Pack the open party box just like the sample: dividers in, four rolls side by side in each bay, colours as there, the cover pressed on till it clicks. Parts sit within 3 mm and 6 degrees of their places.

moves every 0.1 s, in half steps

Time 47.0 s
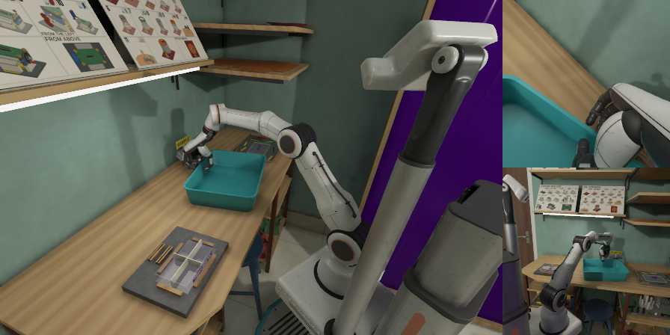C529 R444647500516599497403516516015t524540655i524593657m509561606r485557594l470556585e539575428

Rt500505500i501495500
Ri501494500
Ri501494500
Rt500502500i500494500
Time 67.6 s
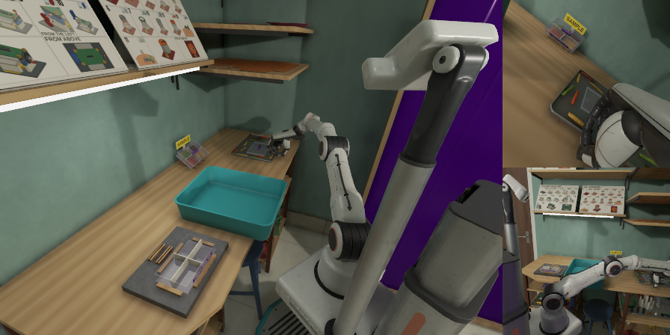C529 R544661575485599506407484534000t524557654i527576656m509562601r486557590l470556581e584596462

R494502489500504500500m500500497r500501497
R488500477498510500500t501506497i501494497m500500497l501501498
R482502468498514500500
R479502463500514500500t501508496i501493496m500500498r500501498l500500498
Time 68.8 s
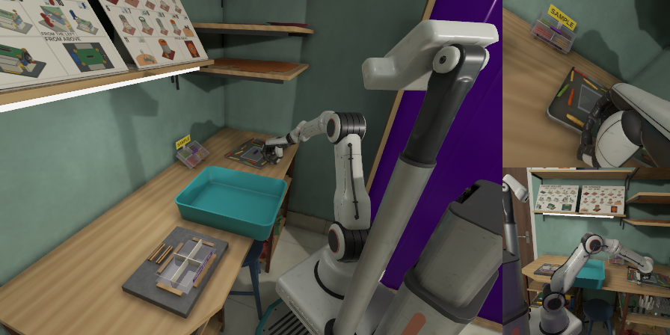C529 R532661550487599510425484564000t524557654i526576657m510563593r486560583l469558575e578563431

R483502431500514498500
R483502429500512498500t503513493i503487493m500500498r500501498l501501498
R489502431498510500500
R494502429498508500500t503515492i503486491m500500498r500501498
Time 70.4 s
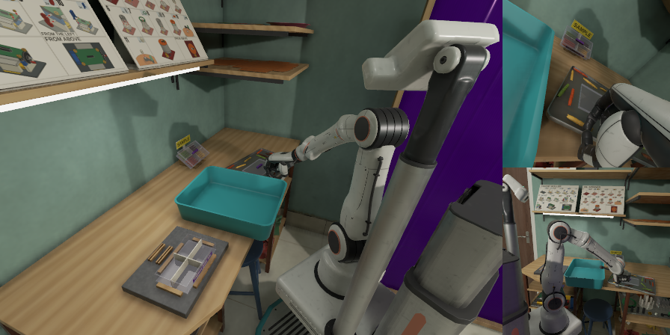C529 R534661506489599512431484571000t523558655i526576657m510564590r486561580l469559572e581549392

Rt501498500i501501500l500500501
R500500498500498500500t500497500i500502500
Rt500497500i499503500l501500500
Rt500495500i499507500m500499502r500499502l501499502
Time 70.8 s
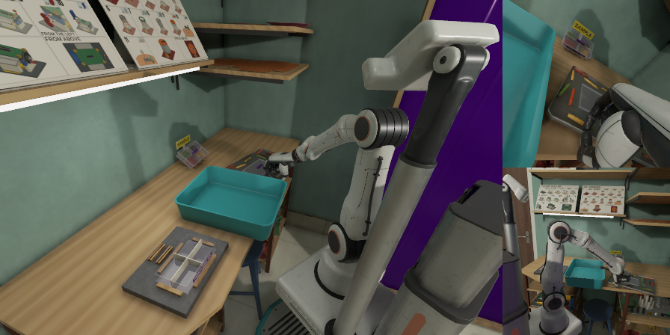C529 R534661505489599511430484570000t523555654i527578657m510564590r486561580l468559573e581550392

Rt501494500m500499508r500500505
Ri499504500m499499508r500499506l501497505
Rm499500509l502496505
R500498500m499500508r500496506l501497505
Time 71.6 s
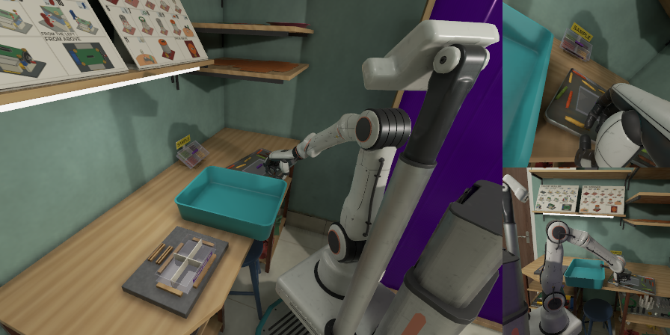C529 R535657506489599511430484570003t524549654i526585657m509561604r486556592l470554582e582549390

R500478500
R500494498l501501502
Rr500500501
hold
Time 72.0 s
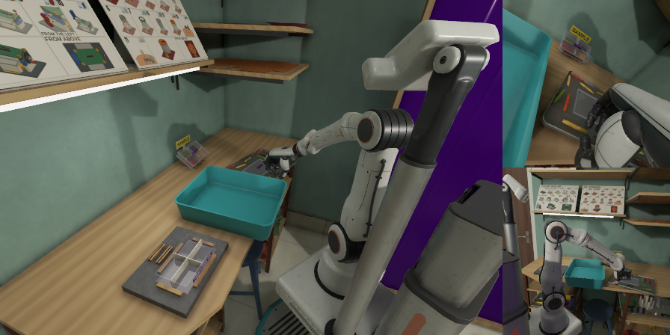C529 R535654506489599511430484570002t524549654i526585657m509561605r486557594l470555585e582549388

R500496500
R501486506498502500500
R505476517496506501500
R509474536493512503500
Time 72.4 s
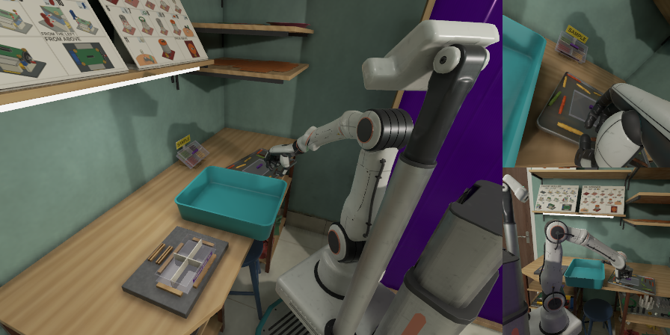C529 R535651508488599509433485573002t524549654i526585657m509561605r486557594l470555585e582549389

R515478560491520506500
R520488584486530509500
R526498597481540513500
R526506603481544515500
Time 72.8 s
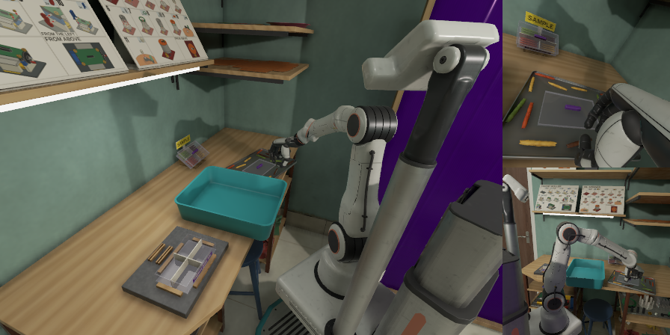C529 R539649527481598500454491588002t524549654i526585657m509561605r486557594l470555585e581551402

R526510603484544517500
R527510599486542518500
R527510599489542516500
R522512584493536515500
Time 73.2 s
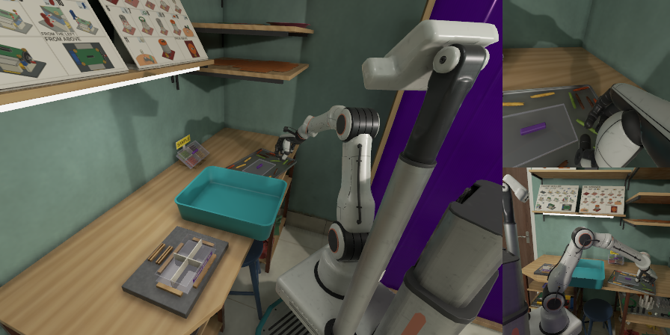C529 R544652548468595495484499599002t524549654i526585657m509561605r486557594l470555585e580557420

R519514567498528512500
R513516545500520508500
R507516528501512504500
R502508511
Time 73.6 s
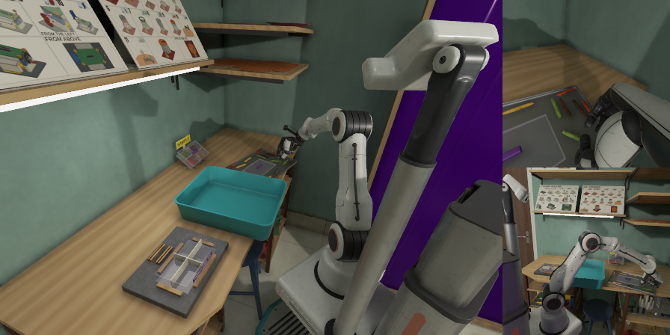C529 R547656558462592497496501600002t524549654i526585657m509561605r486557594l470555585e581562429

hold
hold
R500498498
hold
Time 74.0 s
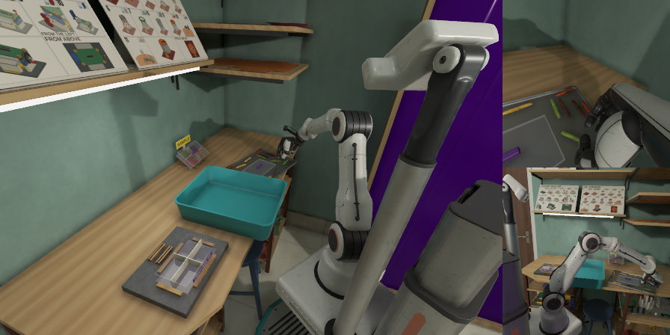C529 R547656558462593498496500600002t524549654i526585657m509561605r486557594l470555585e581562429

hold
hold
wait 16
R501512494
R502526492
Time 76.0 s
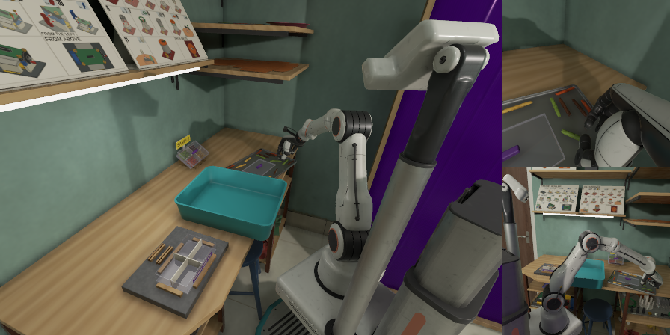C529 R547658557462593499496500600002t524549654i526585657m509561605r486557594l470555585e581562429

R502528492
R501520496502500500500
R500514498
R500512498
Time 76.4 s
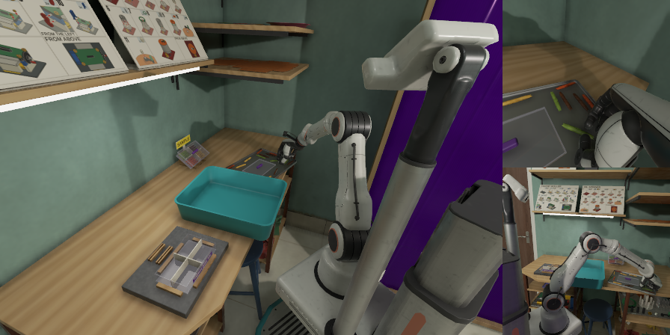C529 R547663557462593499496499600002t524549654i526585657m509561605r486557594l470555585e581563430

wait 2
R501500496
R501496496t500502501i500497500
Rt500504500i500495500
Rt500504500i500495500
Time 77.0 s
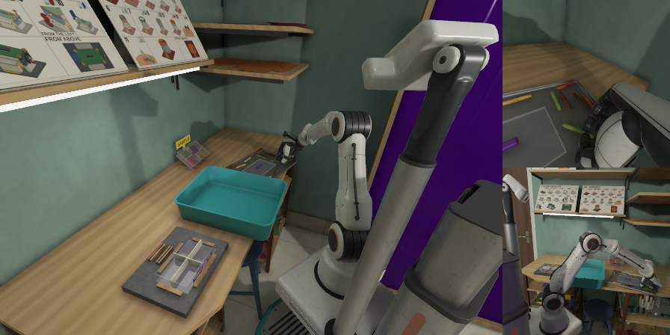C529 R547662557462593499496499600000t524552655i526581657m509561605r486557594l470555585e581563430

Rt500504500i501495500
Rt500503500i501495500
Rt500499500i500499499
Rt500501498i500497497m500500499r500500498l500500498
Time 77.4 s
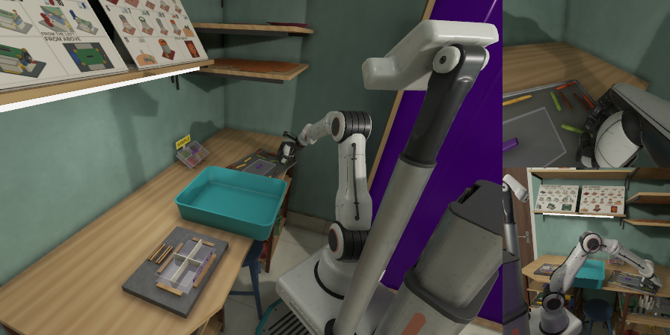C529 R547662557462593499496499600000t524553655i526579657m509561605r486557594l470555585e581563430

Rt500503497m500500496r500500496l500500496
Rt501504498i501497499m500500495r500500496
Rm500500495r500500496l501501496
Ri500497499m500500495r500500496l501501496
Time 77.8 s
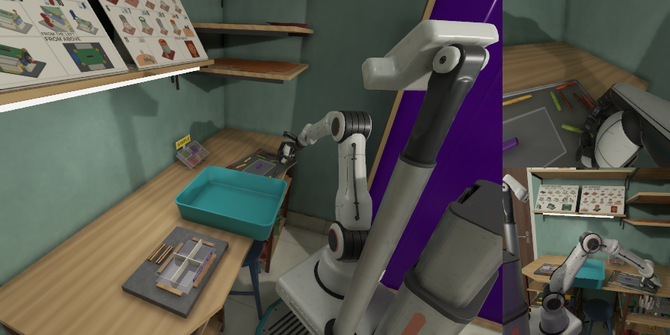C529 R547662557462593499496499600000t525554654i527578656m509562599r486557589l470556580e581563430

Rt500502500i499499500m500500496r500500496
Rm500501496r500501497l500501497
R498496498t500502499
R498488498t500503499i500498499r499502498
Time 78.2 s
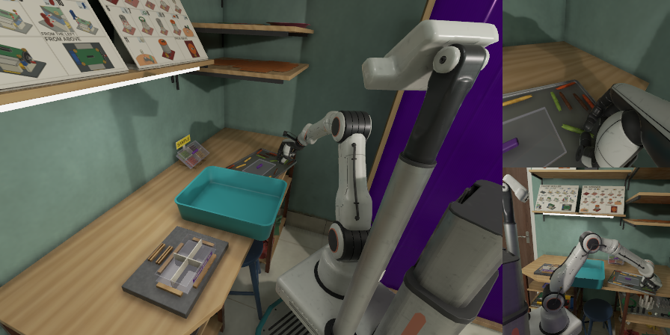C529 R547662557462593499496499600000t524554654i526578657m509563595r486558585l470557576e581563430

R497480493
R495466485
R487454473
R478444455500496498500
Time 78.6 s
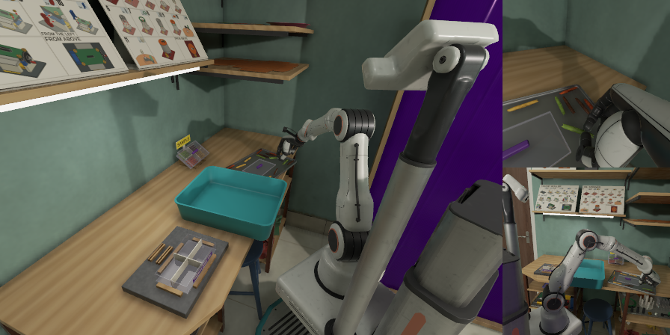C529 R545654553462593499496499600000t524554655i526578657m509563594r486559584l469557576e580560425

R468442437499492494500t501503498i501497499
R459444418500488492500t501504498i501496498m500500498r500501498l500501499
R450446402498484489500t501505498m500501497r500501497l500501498
R448454394498482487500i501495498m500501496r500501497l500501498
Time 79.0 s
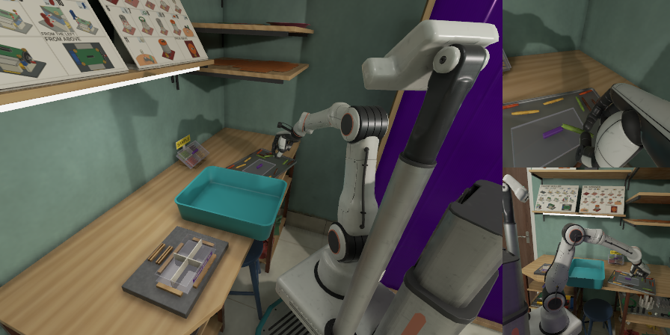C529 R535643534469595497487499599000t525554655i526578657m509563592r486560582l469559574e579553409

R444462391498482487500t501506497r500501497l500501498
R443468389498480487500
R441468386498478487500i501494497m500500499r500501498
R441470386498478487500
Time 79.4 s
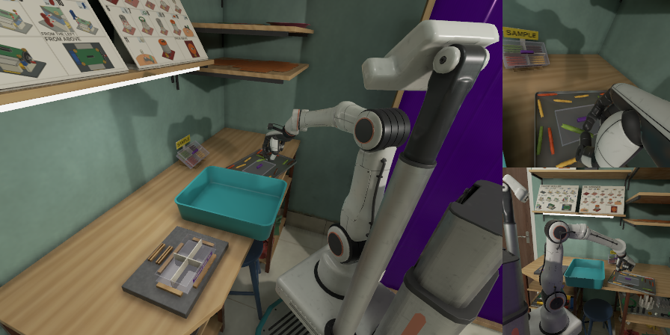C529 R523636510479598495473499596000t525554655i527578657m509564590r486561580l469559573e581549389

R441472384498478487500
R441474384501478486500
R443478387501476486500
R441482384501476486500
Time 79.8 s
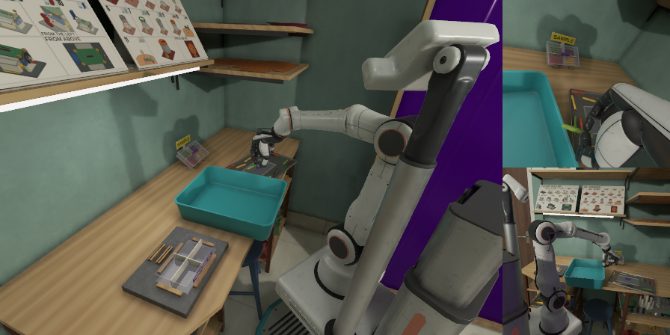C529 R511631485490599495458500591000t525554655i527578657m509564589r486561579l469559573e587550375

R441484384503476486500
R441486384503476486500
R440486382503476486500
R440490382503476486500
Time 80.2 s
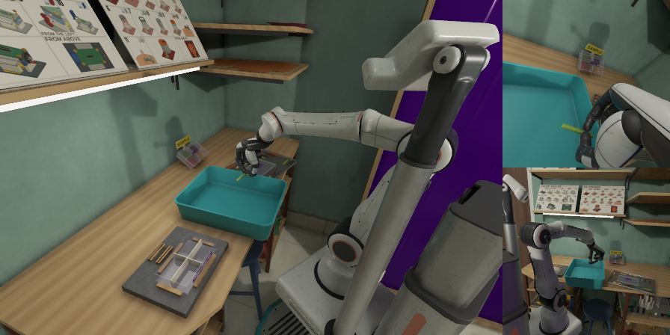C529 R498628460502600500444501583000t525554655i527578657m509564589r486561579l469559573e598551369

R441494384502476488500
R442496382504476489500
R442498382504478489500
R440502382504478489500
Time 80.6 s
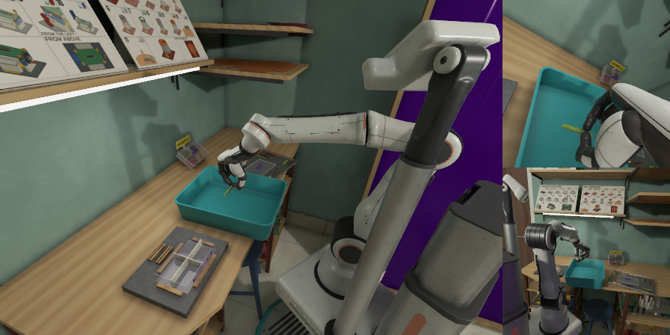C529 R486627435510599507431502572000t525554655i527578657m509564589r486561579l469559573e603552375

R441506384506478489500
R442508380506478489500
R442508380506478491500
R442512382506478491500
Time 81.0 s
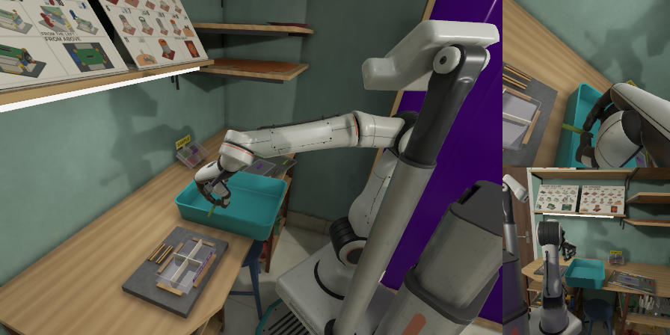C529 R473628410516597517421503561000t525554655i527578657m509564589r486561579l469559573e596550383

R444514383506480491500
R445516385505482493500
R445518387505482493500
R448520394503484495500
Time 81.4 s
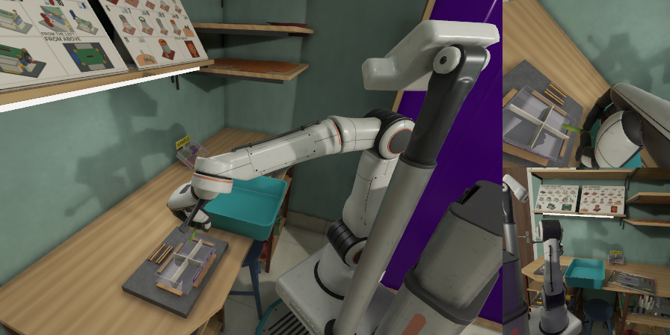C529 R461632385520595526413504550000t525554655i527578657m509564589r486561579l469559573e580549382

R455522406503486495500
R466524426500490498500
R473526442500496500500
R483524464
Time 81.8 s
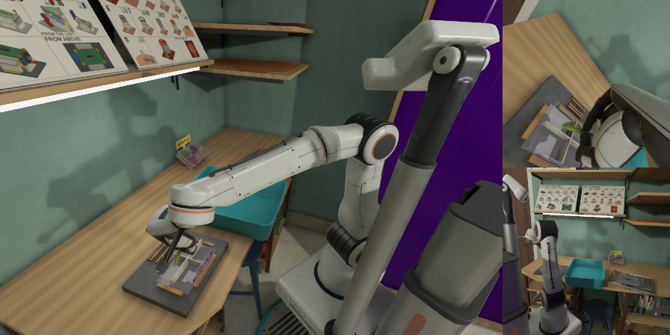C529 R453637370520594529411505545000t525554655i527578657m509564589r486561579l469559573e568551377

R490522480
R498512491
R500504498t501505498i500496499
Rt501503498i500498499m500500501r500500501
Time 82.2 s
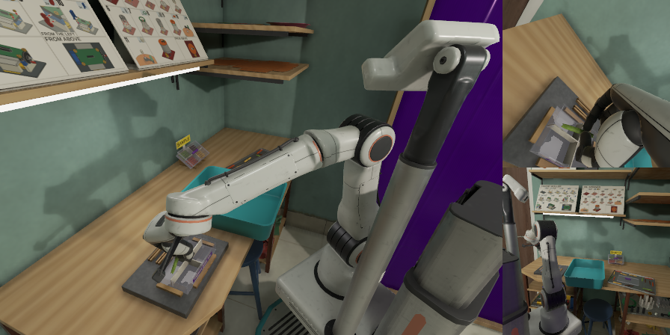C529 R452639368520594528411505545000t525554655i526578657m509564589r486561579l469559573e565551376

Rm500499503r500499503l501499502
Rm500499504r500499503l501499503
Rr500499503l501499503
R502498502
hold
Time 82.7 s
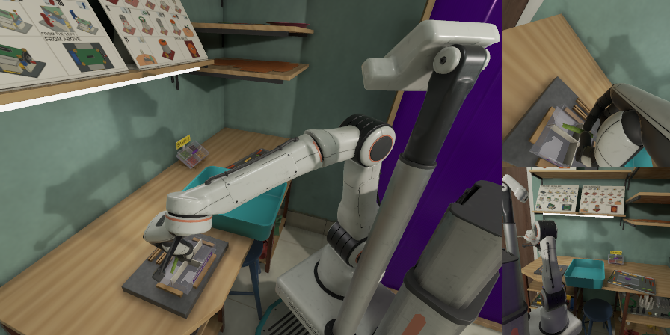C529 R452639368520594528411505545000t525554654i526578657m509563593r486559584l469558576e565551376

Rm500500502
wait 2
R498500498500498502500
R495504493
R495516493
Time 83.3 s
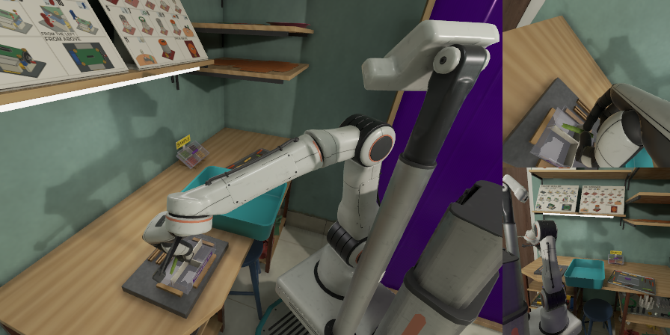C529 R452640368519594528411505545000t525554654i526578657m509562595r486559584l469558576e565551376

R499530496
R501534496
R500528498
R500516498
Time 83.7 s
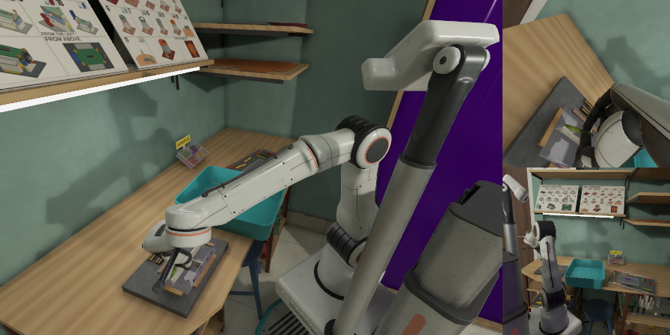C529 R451647367519594528411505545000t525554654i526578657m509562595r486559584l469558576e563552375

R502510500t501503499
Rt500501500i500499500
Rt500499500i500501500
Rt500498500i500502500
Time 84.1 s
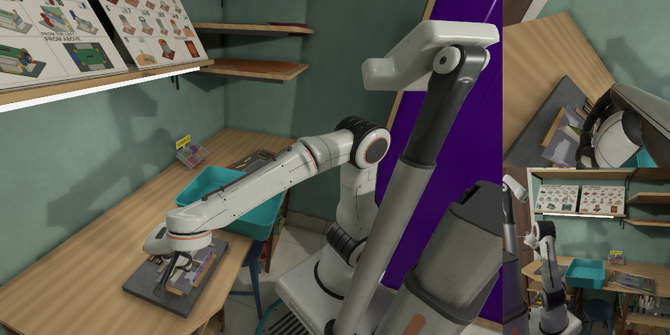C529 R451648366519594528411505544000t525554655i526578657m509562595r486559584l469558576e562552375

R500498500t500498500i500502500
Rt500496500i499505500m500500502r500499502l500499502
R502498500t500497500m500500503r500498504
Rm500501505r500497505l500500504
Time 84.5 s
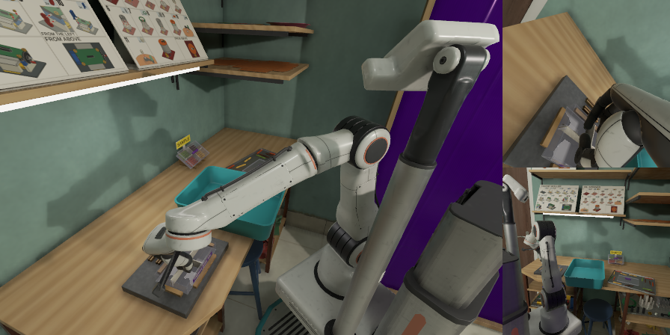C529 R451648366519594528411505544001t525550655i526583657m509562597r486558586l469557578e562552375

Rm500501505r500498504l500500504
Rm500500503r500500503l500500502
Rm500500503r500500503l500500502
Rr500500503l501500502
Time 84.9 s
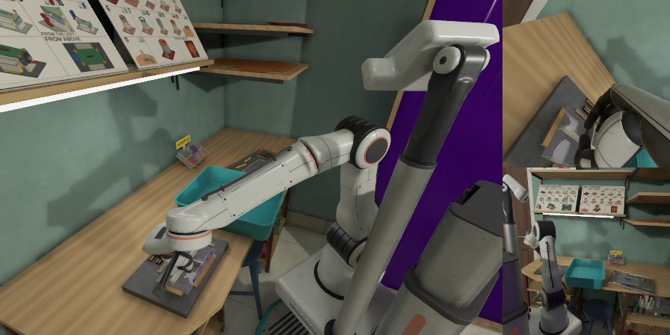C529 R451648366519594528411505544003t525549655i526584657m509563602r486557591l469557581e562552375

Rm499500503
Rr500501502l501499501
Rm500499502l500499501
R502496502l500499501
R502486502
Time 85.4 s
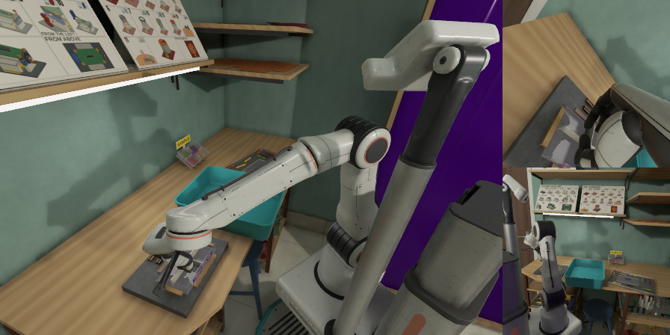C529 R451647367519594528411505544002t525549655i526584657m509562605r486557594l469556584e562552375

R503472507l501499501
R506458520500500502500
R509448534498502502500
R515444558494504501500
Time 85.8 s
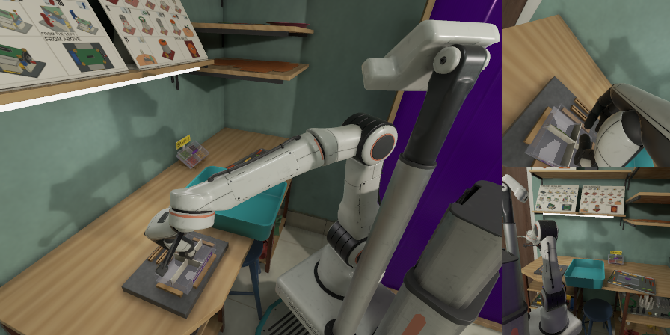C529 R452638372518595527411504545002t525549655i526584657m509562605r486557594l470555585e567551377

R519444579493506503500
R527450601491506504500
R530458614489508504500
R531472622489510506500
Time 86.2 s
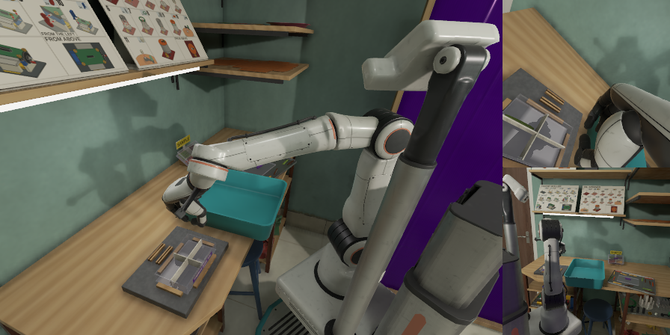C529 R458628394516597518413506550002t525549655i526584657m509562605r486557594l470555585e579549382

R530480624489510506500
R533490623489510506500
R534498627488510508500
R536504629488510508500
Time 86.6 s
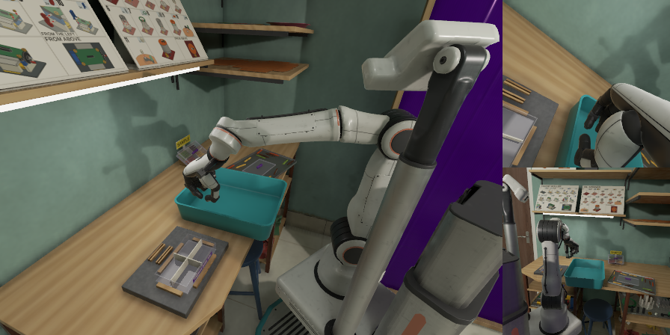C529 R465627421513599506417507555002t525549655i526584657m509562605r486557594l470555585e587549382

R534504629488510508500
R534506625488512510500
R534506629490512510500
R534506627490512510500
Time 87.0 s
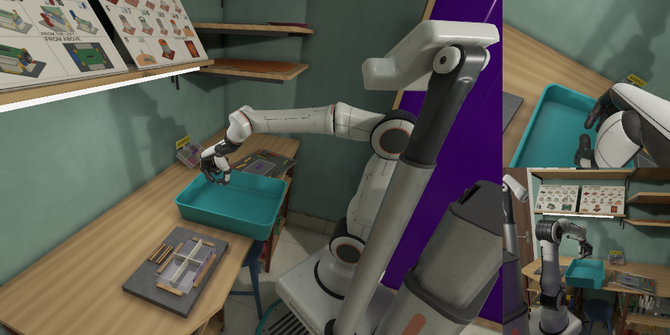C529 R472628448506600495421508560002t525549655i526584657m509562605r486557594l470555585e586549381

R534508629490512510500
R534510625490512510500
R534510625490512508500
R536510627490512510500
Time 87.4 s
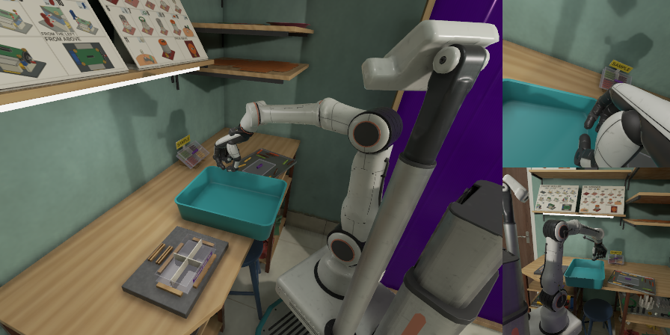C529 R479630476498599485425509566002t525549655i526584657m509562605r486557594l470555585e577549389

R534512625490510510500
R533514623490510510500
R533518623490512510500
R535522623492512511500
